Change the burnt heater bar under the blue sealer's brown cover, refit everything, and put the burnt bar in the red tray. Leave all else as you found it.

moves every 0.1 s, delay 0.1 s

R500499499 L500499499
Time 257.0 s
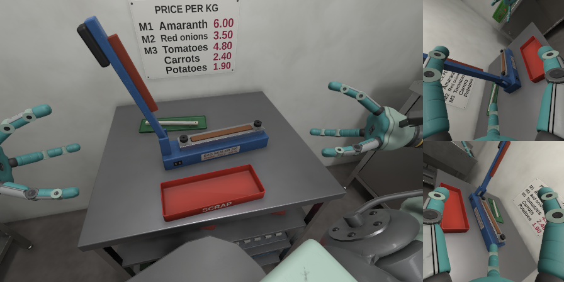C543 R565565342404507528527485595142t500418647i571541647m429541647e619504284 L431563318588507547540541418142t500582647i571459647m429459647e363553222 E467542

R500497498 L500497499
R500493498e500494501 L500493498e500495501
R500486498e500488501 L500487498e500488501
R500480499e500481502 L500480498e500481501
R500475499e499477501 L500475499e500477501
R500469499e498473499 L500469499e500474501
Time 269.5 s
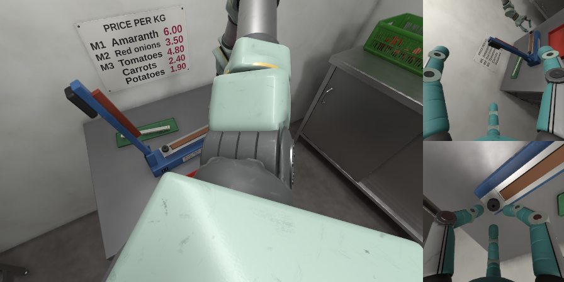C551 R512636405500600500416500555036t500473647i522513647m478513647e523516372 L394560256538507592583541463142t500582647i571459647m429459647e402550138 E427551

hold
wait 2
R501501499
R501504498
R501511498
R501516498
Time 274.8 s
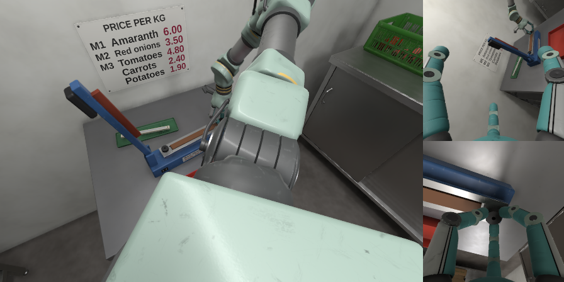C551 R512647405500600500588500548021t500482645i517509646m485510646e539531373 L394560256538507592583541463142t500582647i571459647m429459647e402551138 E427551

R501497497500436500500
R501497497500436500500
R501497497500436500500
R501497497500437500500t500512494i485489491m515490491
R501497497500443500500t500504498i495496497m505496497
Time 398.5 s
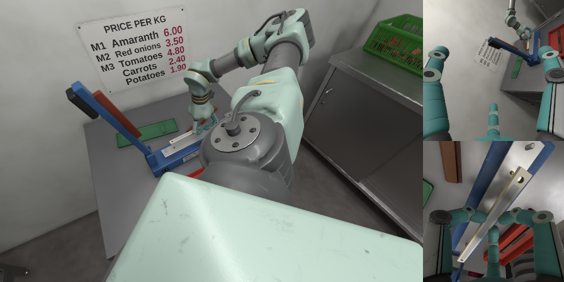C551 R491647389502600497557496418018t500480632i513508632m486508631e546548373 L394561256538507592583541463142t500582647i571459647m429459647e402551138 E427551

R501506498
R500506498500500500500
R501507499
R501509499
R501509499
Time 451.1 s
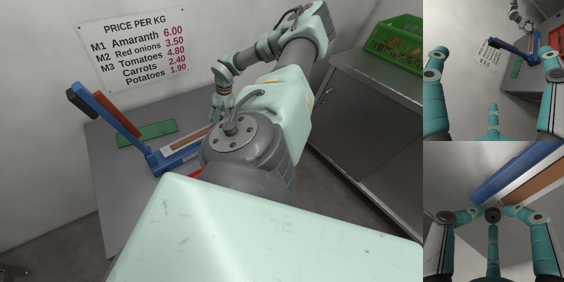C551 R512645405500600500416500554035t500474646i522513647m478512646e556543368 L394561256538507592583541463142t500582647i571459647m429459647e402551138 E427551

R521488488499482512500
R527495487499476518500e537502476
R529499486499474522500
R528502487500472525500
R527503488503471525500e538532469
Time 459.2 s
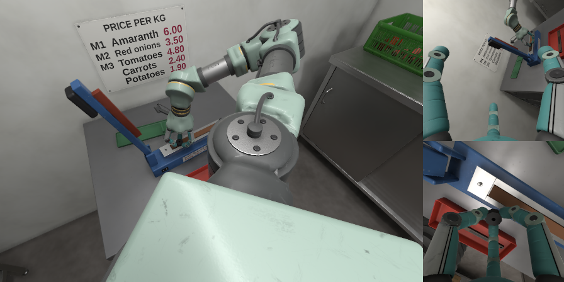C551 R468640368489599497580510559022t500482646i516510646m484510646e544553374 L394560256538507592583541463142t500582647i571459647m429459647e402551138 E427551

R468498495503487492500
R480500496501492496500
R491500498
R498500498500498500500
Rt500509496i492494496m511492494
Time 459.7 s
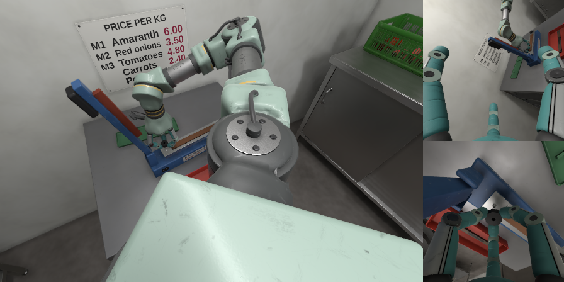C551 R457640367500600500570500571022t500482646i516510646m484510646e521554379 L394560256538507592583541463142t500582647i571459647m429459647e402551138 E427551

hold
hold
hold
R500500500
R501502501500501500500
R501504501
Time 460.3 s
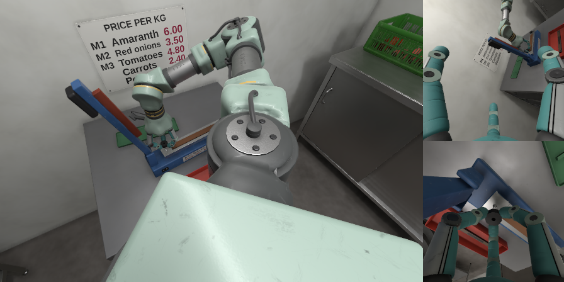C551 R457640367500600500570500572022t500482646i517510646m484510646e521554379 L394560256538507592583541463142t500582647i571459647m429459647e402551138 E427551

R501505501
R500505500
R501506499
R501506498
R501505499
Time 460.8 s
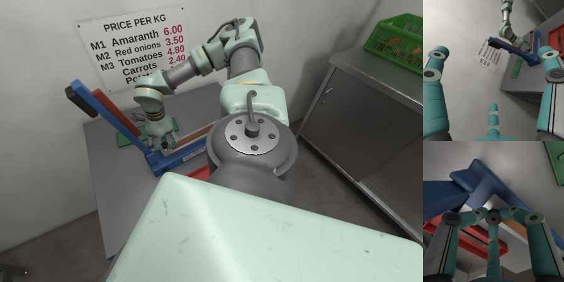C551 R457644367500600500570500571022t500482646i517510646m484510646e520555379 L394560256538507592583541463142t500582647i571459647m429459647e402551138 E427551

R500505499
R500505499
R501505499
R501504499t500511495i490495495m512491493
R501502499t500510495i491495496m511491494
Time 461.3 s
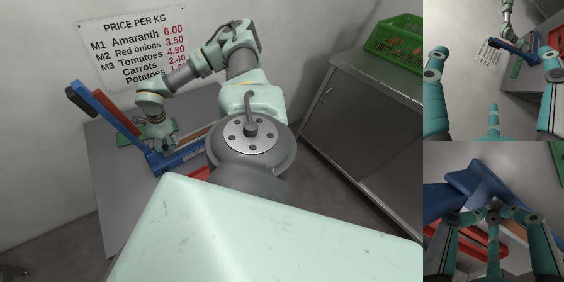C551 R457646367500600500570500571022t500481646i517509646m484509646e519555379 L394560256538507592583541463142t500582647i571459647m429459647e402551138 E427551

hold
hold
R502499500498515502500m511492494
R502499500496531504500
R502499500495548505500t500510496
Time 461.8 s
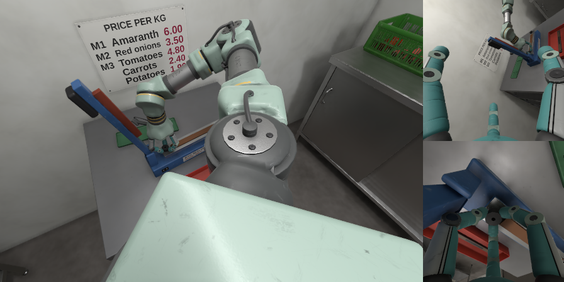C551 R457647367499600499573501568022t500481646i517509646m484509646e519556379 L394560256538507592583541463142t500582647i571459647m429459647e402551138 E427551

R502499500494557503500t500511495i490495495m512492493
R502499500494562501500t500513495i489494495m513491493
R501499499495564499500t500512495i491496496m511492494e499498501
R501499499495564497500t500513494i490495495m513491493
R501499499495564497500t500514493i489494495m515491492
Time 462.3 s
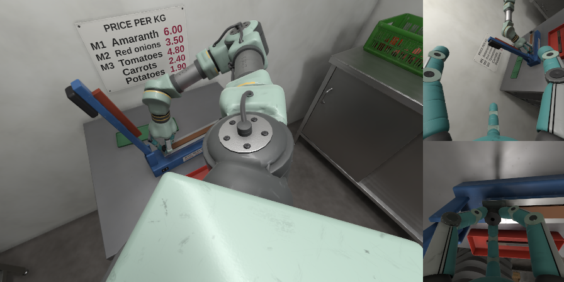C551 R457647367493600495599507488021t500481647i516509645m483509646e523556379 L394560256538507592583541463142t500582647i571459647m429459647e402551138 E427551

R501499499495564497500m515490492
R502499499495565497500
R502499499495565496500
R502499499495565496500
R501499499495564496500
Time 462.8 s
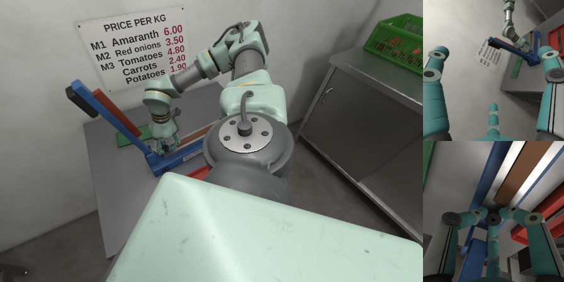C551 R457647367493600495533498406021t500482646i515510645m483509646e524556379 L394560256538507592583541463142t500582647i571459647m429459647e402551138 E427551

R502499499495564497500
R502499498495565497500i490491494m516489490
R502499498495565497500
R501499498495565497500
R501499498495563497500t500509496i492493496m512492493e496499501
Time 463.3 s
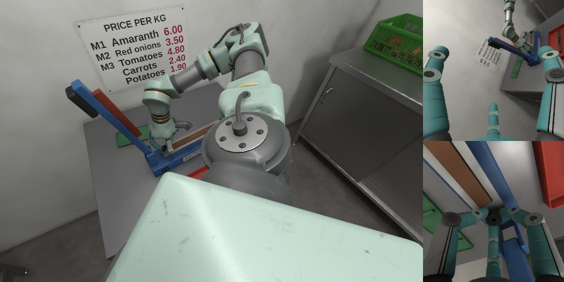C551 R457647367493600495446492416021t500482645i516510645m483509646e524557378 L394560256538507592583541463142t500582647i571459647m429459647e402551138 E427551

R501499498495556497500t500503499i497498499m504497498
R501499498496546498500t500499500i500501500m499500500
R501499498497529499500t500498500i501501499m498501500
R501498498499512500500t500497500i502501499m497501500
R501496499501490501500t500496500i503502500m497501500
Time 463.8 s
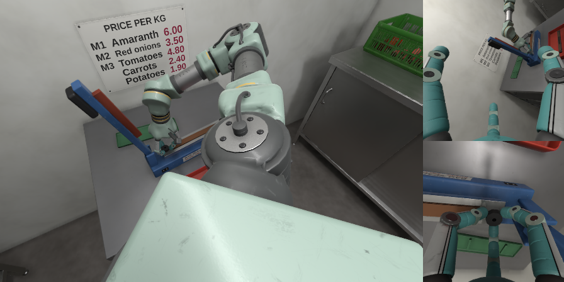C551 R457648367493600495402492483026t500480646i517511646m481511647e524557378 L394561256538507592583541463142t500582647i571459647m429459647e402551138 E427551

R500493499502472501500m497501500
R500492500503456502500i501501500
R500493499504447503500t500499500i501500500
R501495499505442503500t500498500i502500500
R501497499505440503500t500498501i502500501
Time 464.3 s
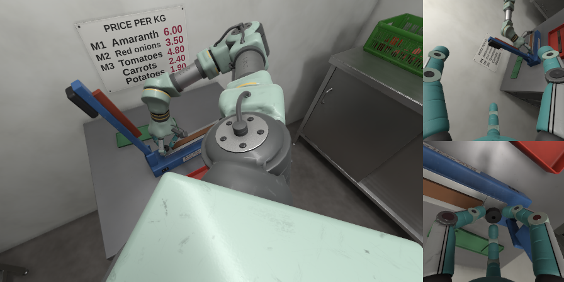C551 R457646367493600495419491442032t500477646i520513646m478513647e524556378 L394561256538507592583541463142t500582647i571459647m429459647e402551138 E427551

R501498499505440503500t500498501i502500501
R501499499505440503500
R501499499505439503500i501500500
R501499499504439503500
R500498499504439503500e496498501
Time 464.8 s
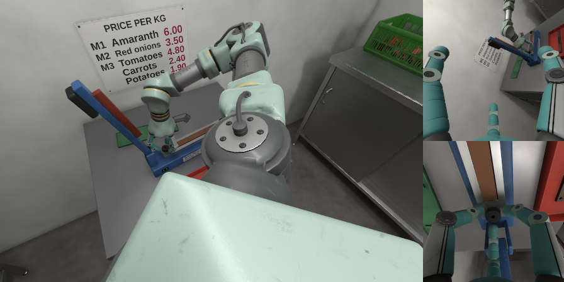C551 R457646367493600495501495400035t500475647i522513647m478513647e524556378 L394561256538507592583541463142t500582647i571459647m429459647e402551138 E427551

R500498499504440504500
R500498499505440504500
R501499499505440503500
R501499499505440503500
R501499499505440503500
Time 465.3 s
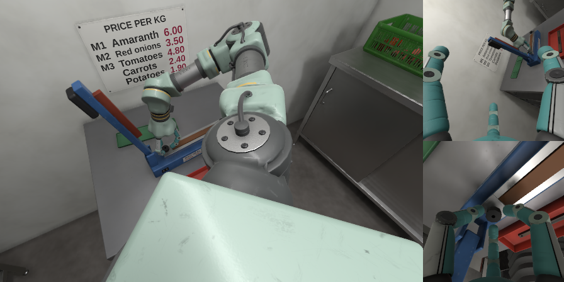C551 R457646367493600495582503442035t500475647i522513646m478513647e524556378 L394561256538507592583541463142t500582647i571459647m429459647e402551138 E427551

R501500499505440503500
R501501499505441503500t500504500i497498500m504498500
R501502499504447503500t500505500i496498500e495498501 Le498501502
R501502499503456503500t500505500i496498500m504498500
R500501499502472502500t500504500i496498500m504498500
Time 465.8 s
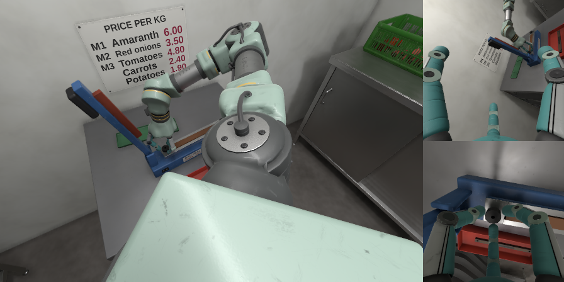C551 R457647367493600495595508530030t500478647i521512647m480511647e524556378 L394561256538507592583541463142t500582647i571459647m429459647e402551138 E427551

Rt500501499i499499499m501499499
Rt500505498i494497497m506496497
Rt500509496i489493494m512493494
Rt500513494i486491492m515492492
R501498499500502500500i487492493
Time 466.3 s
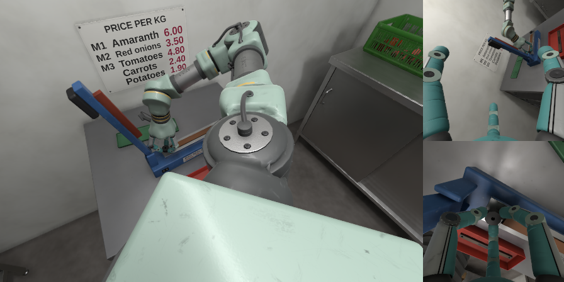C551 R457648367493600495584509553022t500480646i517509645m484509646e523556378 L394561256538507592583541463142t500582647i571459647m429459647e402552138 E427551

R501498499499514499500
R501498499498528498500t500511495i487494494
R501498499497543498500m513491493
R501498499496553498500t500509496i489496495m510492494
R501498499496558497500t500507497i491497497m508494496
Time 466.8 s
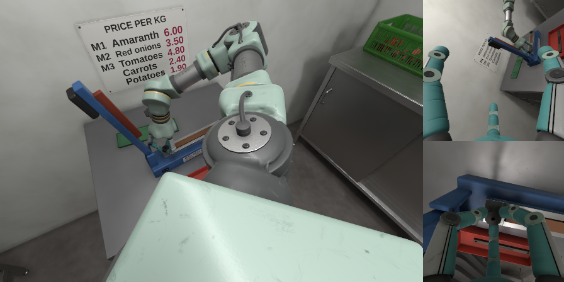C551 R457648367493600495599508509021t500481646i517509645m484510645e524556378 L394561256538507592583541463142t500582647i571459647m429459647e402552138 E427551

R501498499495560497500
R501498499495560497500i492497497
R501498499495561497500
R501498499496561497500t500508497i491496496m510493494
R501498499496561497500
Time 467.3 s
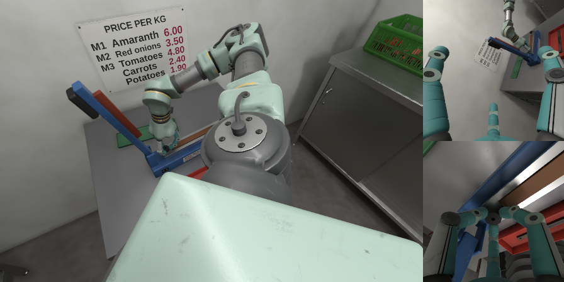C551 R457648367493600495572502431022t500481646i516510645m483510646e524557378 L394561256538507592583541463142t500582647i571459647m429459647e402552138 E427551

R501498499495560497500t500509496i490494495m512491493e496499501
R501498500495560497500
R501498500495560497500
R501498499495561497500t500508497i489494495m513491493
R501498499495561497500t500509496i487493493m515490491
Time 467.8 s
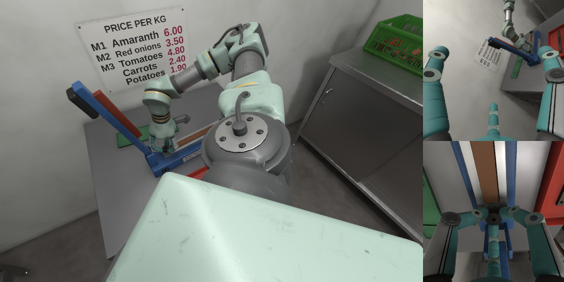C551 R457648367493600495476493403021t500482645i516510646m483510646e524557378 L394561256538507592583541463142t500582647i571459647m429459647e402552138 E427551

R501498499495561497500m515489491
R501498500495560497500
R501498500496559497500t500506498i490494495m511491494
R501498500496553498500t500502499i496498498m504497498
R501498500497544498500t500499500i500501500m499500500
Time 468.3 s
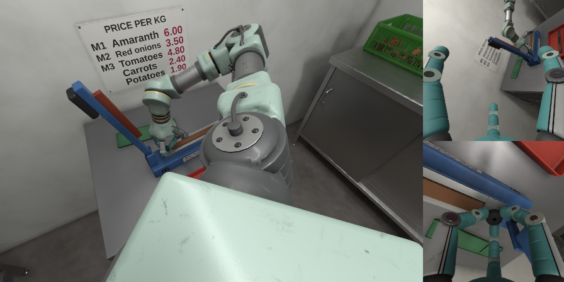C551 R457648367493600495411492454022t500483645i517510646m484511646e524558378 L394561256538507592583541463142t500582647i571459647m429459647e402552138 E427551

R501498500498527499500t500498500i501501500m497501500
R501498500499510500500t500497500i502502499m496501500
R500496499501490501500t500496500
R500494499502473502500t500498500
R500494498503457502500t500499500
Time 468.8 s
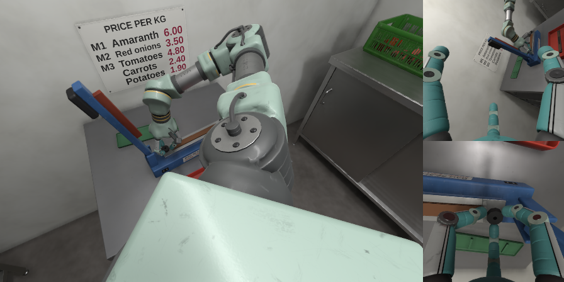C551 R457647367493600495403492476030t500479645i520512646m480513646e524558378 L394561256538507592583541463142t500582647i571459647m429459647e402552138 E427551

R501495498504447502500t500499500i501500500m498501500
R501497498505441503500t500497501i502500501
R501497499505440503500m498500500
R501498499505439503500t500497501
R501499499505440503500t500498501i501501500e496498502
